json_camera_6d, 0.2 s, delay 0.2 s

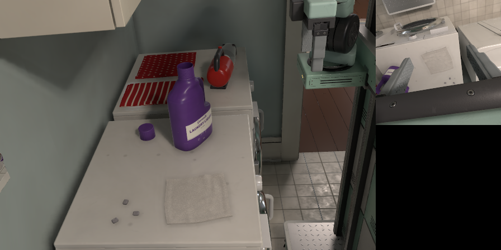R 248 -141 760, 11 83 55, -6 56 -83, 87. Camera 779, -11 -83 -55
{"arm": {"position": [0.248, -0.141, 0.760], "rotation": [0.993, -0.057, -0.107, -0.057, 0.557, -0.828], "gripper": 0.087}}

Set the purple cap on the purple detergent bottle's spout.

{"arm": {"position": [0.198, -0.117, 0.832], "rotation": [0.991, -0.134, 0.008, 0.081, 0.544, -0.835], "gripper": 0.086}}
